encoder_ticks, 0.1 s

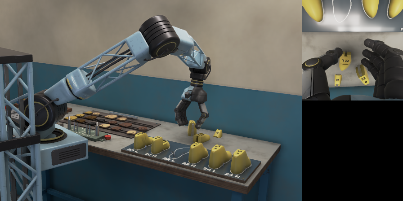R joints 50 54 64 91 -47 76 -80, 731 -128 106, -14 1 -99, -25 97 5, 53, tips 0 -39 175, 30 37 178, 0 37 178, -30 37 178. Torso joints 453. Base. Camera -521 -1236 594, 65 72 -23, 75 -66 3
2614,2661,2781,3087,1509,2907,1133,53,0,-39,175,30,37,178,0,37,178,-30,37,178,453,0,0,2048

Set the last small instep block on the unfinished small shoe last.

2551,2704,2759,2970,1483,2920,1112,52,0,-39,175,30,37,178,0,37,178,-30,36,178,454,0,0,2048
